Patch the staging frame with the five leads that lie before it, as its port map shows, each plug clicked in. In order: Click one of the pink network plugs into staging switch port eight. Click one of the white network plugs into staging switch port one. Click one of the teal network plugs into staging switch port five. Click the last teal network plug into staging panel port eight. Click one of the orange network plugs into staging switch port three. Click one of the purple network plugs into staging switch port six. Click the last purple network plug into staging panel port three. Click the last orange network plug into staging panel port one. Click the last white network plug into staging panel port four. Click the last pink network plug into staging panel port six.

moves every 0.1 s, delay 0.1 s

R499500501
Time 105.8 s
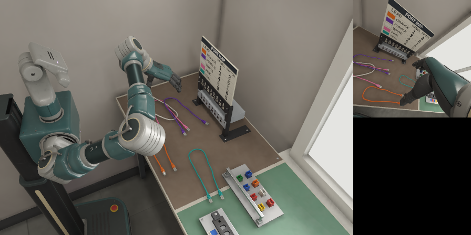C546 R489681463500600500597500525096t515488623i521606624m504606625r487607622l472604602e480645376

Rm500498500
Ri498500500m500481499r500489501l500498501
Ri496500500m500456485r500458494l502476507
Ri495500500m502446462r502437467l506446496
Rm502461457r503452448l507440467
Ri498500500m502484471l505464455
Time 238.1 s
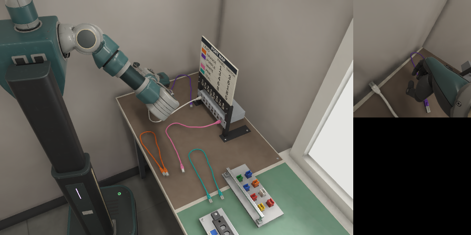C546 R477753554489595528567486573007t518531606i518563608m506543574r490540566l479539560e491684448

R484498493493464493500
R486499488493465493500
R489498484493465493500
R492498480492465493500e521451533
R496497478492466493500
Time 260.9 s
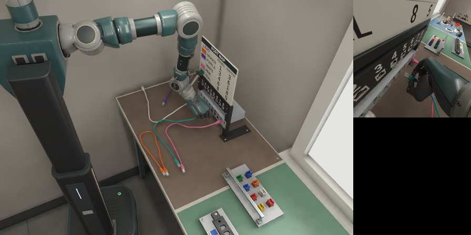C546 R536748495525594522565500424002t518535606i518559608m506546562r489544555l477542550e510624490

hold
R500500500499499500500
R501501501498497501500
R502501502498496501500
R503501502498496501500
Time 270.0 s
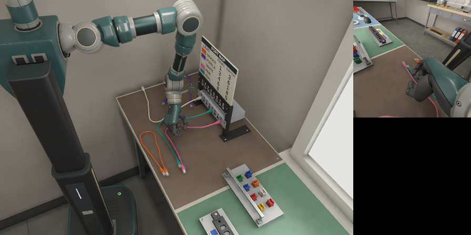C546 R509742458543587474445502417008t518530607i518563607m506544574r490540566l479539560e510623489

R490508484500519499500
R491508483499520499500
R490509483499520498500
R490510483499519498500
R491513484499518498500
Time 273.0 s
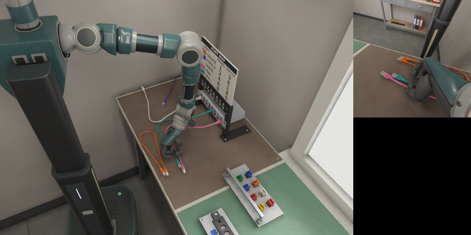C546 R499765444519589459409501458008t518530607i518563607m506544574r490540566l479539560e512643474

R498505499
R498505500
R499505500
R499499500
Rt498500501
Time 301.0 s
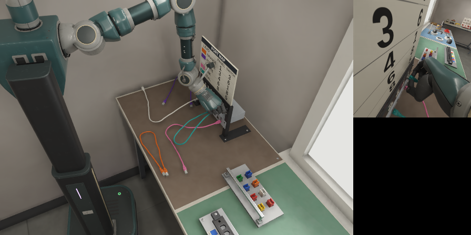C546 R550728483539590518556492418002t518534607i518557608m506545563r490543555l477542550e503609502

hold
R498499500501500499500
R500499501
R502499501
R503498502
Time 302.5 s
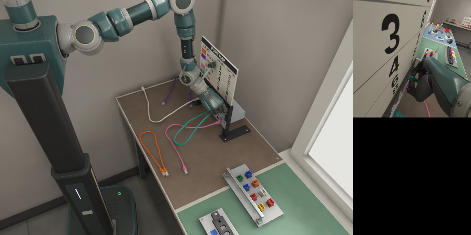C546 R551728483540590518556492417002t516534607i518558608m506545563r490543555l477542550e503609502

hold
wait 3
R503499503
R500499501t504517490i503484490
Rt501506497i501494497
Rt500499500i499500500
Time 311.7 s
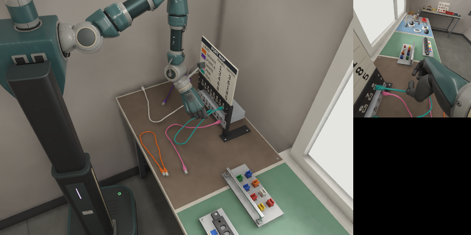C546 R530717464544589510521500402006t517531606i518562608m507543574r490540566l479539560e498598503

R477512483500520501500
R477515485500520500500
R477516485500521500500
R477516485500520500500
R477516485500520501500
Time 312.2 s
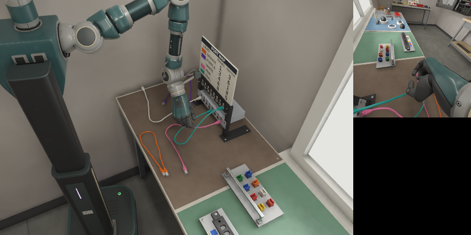C546 R519722456545589495488500401006t517531606i518562608m507543574r490540566l479539560e501603501

R476516485500520501500
R476516485500520500500
R477516485500520500500
R478516485500520500500
R477516485500520500500
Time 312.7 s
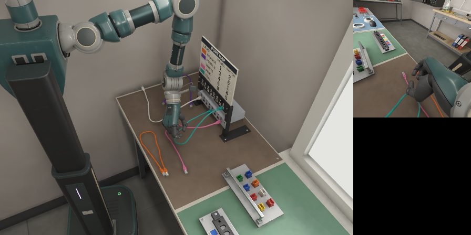C546 R507732447539589478450500413006t517531606i518562608m507543574r490540566l479539560e507612494

R476518487500520501500
R476521489501520501500
R474524491501520501500
R473527493501520501500
R473529495501519501500
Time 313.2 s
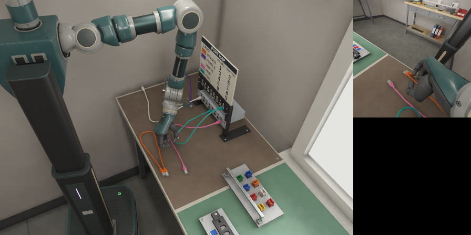C546 R496741440529590467425500434006t517531606i518562608m507543574r490540566l479539560e510621488

R476530496501518500500
R482530497500513500500
R488529498500508500500
R493523500
R496515500
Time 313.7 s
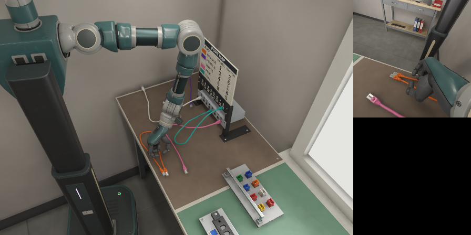C546 R485758438519590460410500457006t517531606i518562608m507543574r490540566l479539560e512639477

R498508500
R499505500
R499503501
hold
hold
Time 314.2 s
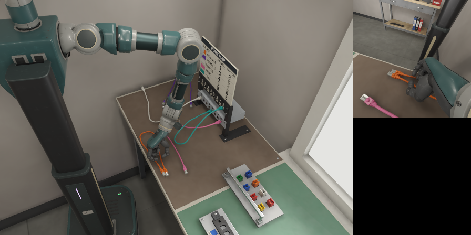C546 R485762438519590460410500457006t517531606i518562608m507543574r490540566l479539560e512641476

Rt500499500i500501500
R500501500
R501502501
R502504501
R502504502
R502504501
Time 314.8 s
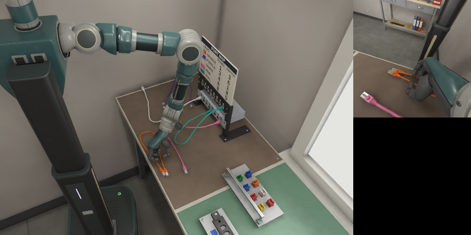C546 R486763439519590461410500457008t517531606i518563608m507543574r490540566l479539560e512642476

R501504501
R501505501
R500505501
R500505500
R499505500
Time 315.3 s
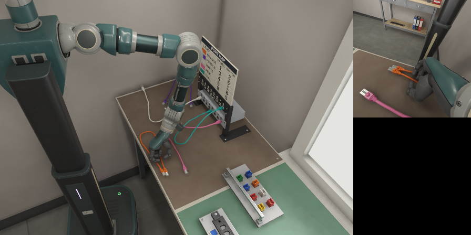C546 R487765439519590461410500457008t517531606i518563608m507543574r490540566l479539560e511644475

R499505500
R499505500
R499506500
R499507501
R500498501
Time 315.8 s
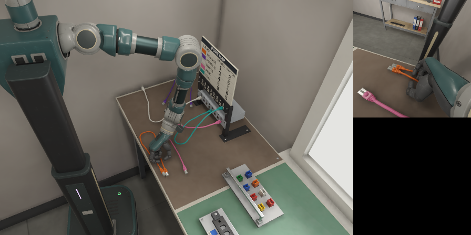C546 R487768439519590460410500457007t518531606i518563607m507543574r490540566l479539560e511647473

R500498500
Ri499500501
hold
hold
hold
R500500501502500501500
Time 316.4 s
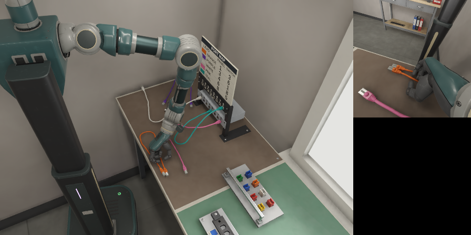C546 R487767439519590460410500457007t517531606i518563608m507543574r490540566l479539560e511646474

R500500501506500502500i499500501
R500500500508500503500
R500500500509500503500
R500501500507500502500
R500503501505500501500
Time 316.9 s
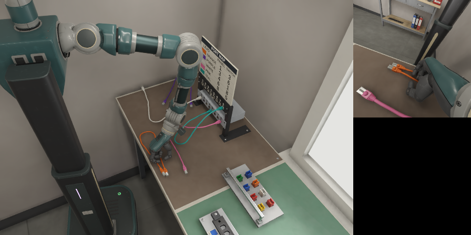C546 R487767439514594469410500457008t517531606i518563608m507543574r490540566l479539560e512644474

R500505501503500501500
R499500500500500500500
R500499501500500499500
hold
Ri500501500
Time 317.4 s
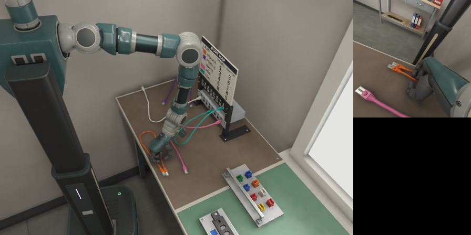C546 R486767439513595472410499457008t517531606i518563608m507543574r490540566l479539560e512643473

hold
hold
R500500501501500500500
R500500504
R499500507i499500500
R499500509
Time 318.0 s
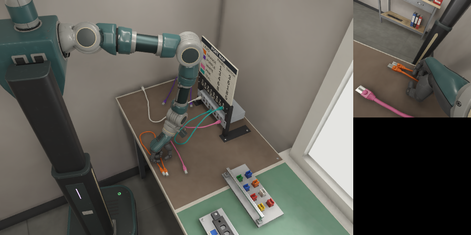C546 R487767440512595473410499457008t517531606i518564608m507543574r490540566l479539560e512643473

R500500509i500499500
R502501509
R503502508
R507502507
R510501506501500500500
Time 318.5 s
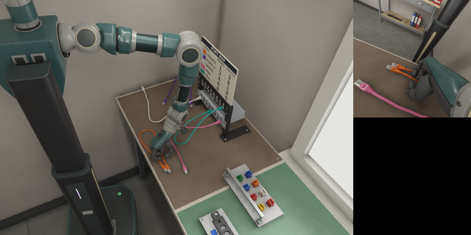C546 R487767444512595473410499457008t517531606i518564608m507543574r490540566l479539560e512643474

R514501506
R515501505
R513501505i500498500
R511501504
R508501503
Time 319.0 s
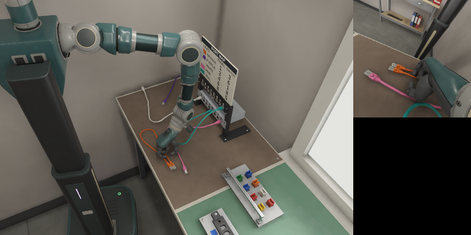C546 R494767446512596473410499457008t517531606i518564608m507543574r490540566l479539560e512642474

R505501502
R503501501
hold
hold
Rt500498500i499500500
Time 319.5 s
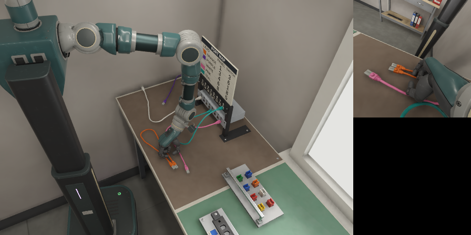C546 R495767447512596473410499457008t517531606i518563608m507543574r490540566l479539560e512642474

R500502500t500496500i499502500
R498502499t500494500i499504500
R496502498
R494501497t499494500i498508501
R492501496i498508502
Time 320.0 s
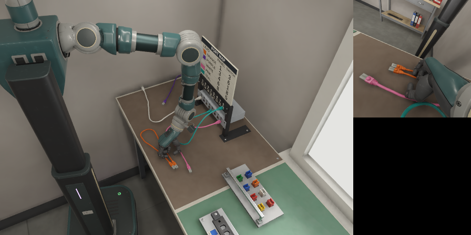C546 R495768446512596474410500457016t517524606i518566606m507543574r490540566l479539560e512642474

R492501496500500499500t498493500i497512501
R492501496t499496500i498510501
R492501496t499495500i497512501
R492501496t499494500i497511500
R492501496
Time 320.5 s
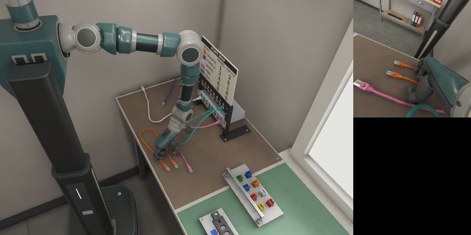C546 R492767445513596474410500457029t516517606i516578607m507543574r490540566l479539560e512642474

R493502496t499496500i498505501
R494502497i499501501
R495503497t499499499i499499501
Rt499500499i499498501
Rt499501499i499498501
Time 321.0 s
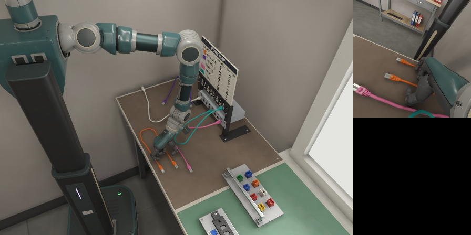C546 R490767444513596474410501457035t516513608i515583607m507543574r490540566l479539560e512642475

Rt499502499i499498501
Ri500497501
R499502499i500497500
R500498499t500504499i501494499m500500499r500500499l500500499
R501493498t500508499i501491498m500500497r500500497l500500498
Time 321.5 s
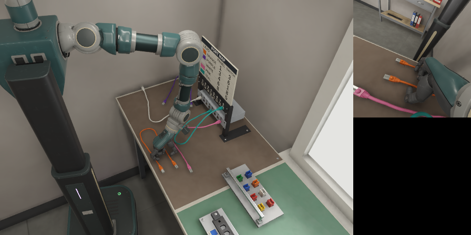C546 R490767444513596474410500457030t516516607i516578607m507543574r490540566l479539560e512642474

R504490495497497499500t501515497i502485496l501500497
R508491492495493498500t502521494i503481493m500500497r500500497
R508494493495493497500t501499501i500500503m500500503r500500502l500500502
R504497495497496498500t501497503i499502505r500500503
Rt500494503i499502504
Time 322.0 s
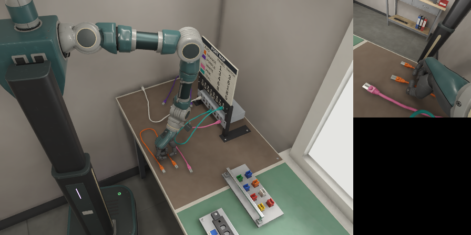C546 R493764441518594470413500450011t517528606i518566607m507543573r490540565l479539559e512640476

Rt500501501
Rt500502499i501497499
Rt500500499i500499500
R501499499499499499500t500502499i500498499
R503499497498498499500t501509497i501492497m500500498r500500498l501500498
R506500494497496498500t500502501i500500501m499500500r500500501l501500500
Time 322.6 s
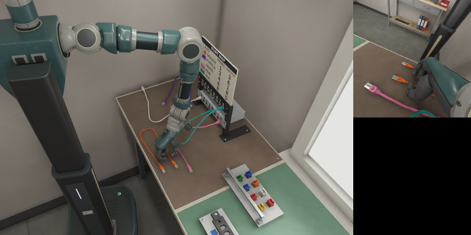C546 R494763441518593469414500450009t517529606i518563607m507543574r490540566l478539560e512640476

R508500492496494498500t500499501r500500501
R509500492495494498500r500500501l500500501
R509499493496495497500
R506499494497496497500
R503499496498497498500
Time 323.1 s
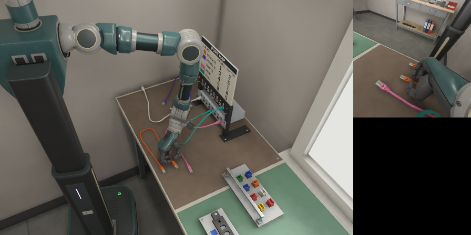C546 R499763437524590465418500442007t518531606i518562608m506543574r490540566l479539560e512642475

R501500498
R501500499499499500500
R500500499
hold
hold
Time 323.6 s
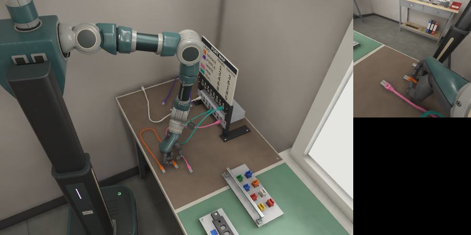C546 R501763436527589464420499440007t518531606i518563608m506543574r490540566l479539560e512642475

R499500500
R500502499
R500503498
R500504499
R500504500
R499505500
R498505500
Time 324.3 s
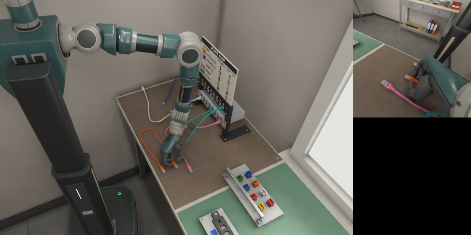C546 R501765435527589464420499440007t518531606i518563608m506543574r490540566l479539560e512644474

R499505500
R499505500
R499505500
R499505500
R499499500
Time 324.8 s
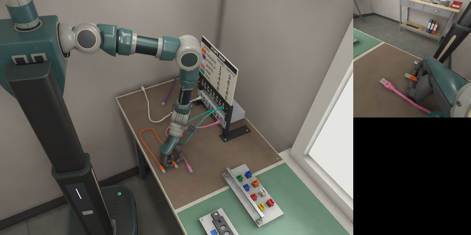C546 R501768435527589463420499440007t518531606i518562607m506543574r490540566l479539560e511647473

Ri499502501
hold
Ri500501500
hold
hold
Rt500504500i500496500
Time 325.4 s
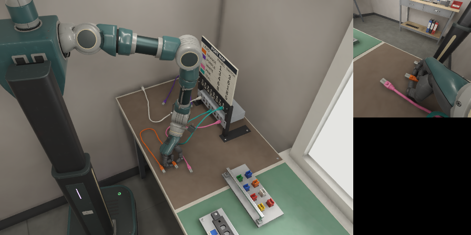C546 R501767435527589464420499440007t518531606i518563608m506543574r490540566l479539560e511646473

Rt500505500i500495500
Ri501495500
Rt499501500i500497500
Rt500503498i501495497m500501499r500500499l500500499
R499501500t501511493i502488492m501500497r500500497l500500498
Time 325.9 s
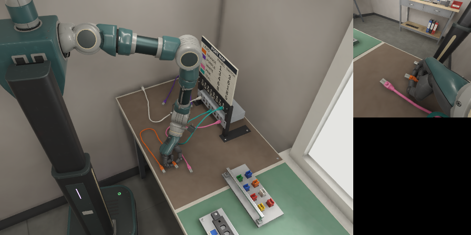C546 R501767435527589464420499440002t517534606i518560608m506543574r490540566l479539560e511646473

Rt503517489i504483488m501500497l501500497
Rt502513493i503486492m500500497r500500497
R499501500t502514493m500500497r500500497l501501497
Rt501509495i502490495m500500497r500500497
Ri502491495m500500497r500500497l500500498
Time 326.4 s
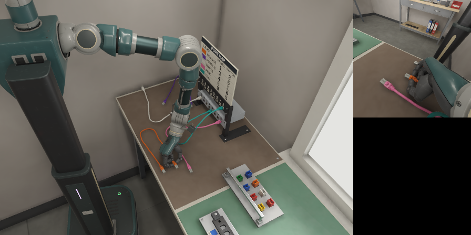C546 R501768435527589463420499440001t518535606i518559607m506543569r490540562l479540555e511646473

Rt500511494i502489494m500500497r500500497l500500498
Rt501513493i503487493m500500497l500501498
Rt501515491i503485491m500500497r500501498l500501498
Rt502515491i500485490m500501498r500501498l500501498
Rt502517491i497484490m500501498
